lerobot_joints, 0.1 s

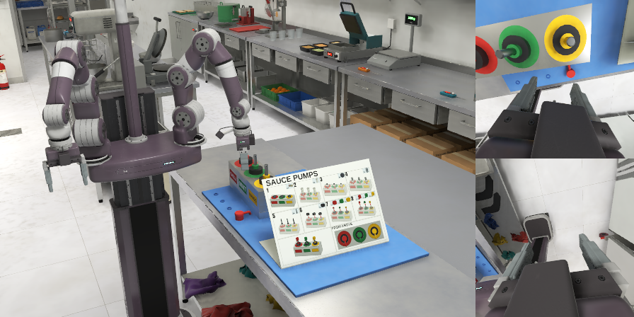R joints 22 0 19 107 0 53 -22, 359 -312 345, 0 0 -100, 0 -100 0, 94. L joints 51 -5 33 133 -5 16 21, 194 361 218, 0 4 -100, 92 -39 -1, 68. Torso joints 885. Base. Camera 1987 -406 1023, -86 35 -37, 40 92 -4
{"right_j1.pos": 22.4, "right_j2.pos": 0.1, "right_j3.pos": 19.5, "right_j4.pos": 107.4, "right_j5.pos": 0.0, "right_j6.pos": 53.1, "right_j7.pos": -22.4, "right_grip.pos": 100, "left_j1.pos": 50.6, "left_j2.pos": -4.7, "left_j3.pos": 33.1, "left_j4.pos": 133.4, "left_j5.pos": -5.1, "left_j6.pos": 16.3, "left_j7.pos": 21.4, "left_grip.pos": 72, "t1.pos": 885.3, "forward.pos": 0.0, "left.pos": 0.0, "turn_left.pos": 0.0}

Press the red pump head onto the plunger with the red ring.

{"right_j1.pos": 22.4, "right_j2.pos": 0.1, "right_j3.pos": 19.4, "right_j4.pos": 107.3, "right_j5.pos": 0.0, "right_j6.pos": 53.2, "right_j7.pos": -22.4, "right_grip.pos": 100, "left_j1.pos": 40.3, "left_j2.pos": 1.4, "left_j3.pos": 37.9, "left_j4.pos": 130.4, "left_j5.pos": -2.3, "left_j6.pos": 9.0, "left_j7.pos": 27.5, "left_grip.pos": 72, "t1.pos": 885.3, "forward.pos": -0.1, "left.pos": 0.0, "turn_left.pos": 0.0}
